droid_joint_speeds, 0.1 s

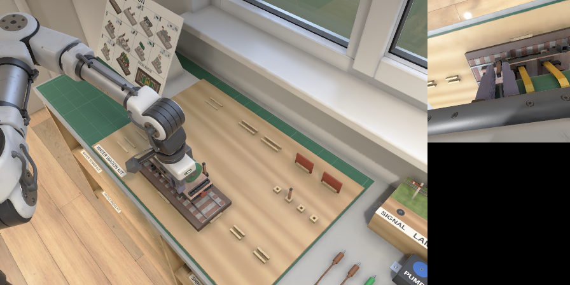R joints -54 100 98 141 -90 -77 -77, 536 -82 117, 0 0 -100, 17 99 0, 13. Torso joints 643. Base. Camera 236 -476 817, 49 44 -75, 62 -78 -5

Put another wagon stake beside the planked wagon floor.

[0.00, 0.00, 0.00, 0.00, 0.00, 0.00, 0.00, 0.83, 0.000, 0.000, 0.000, 0.00]
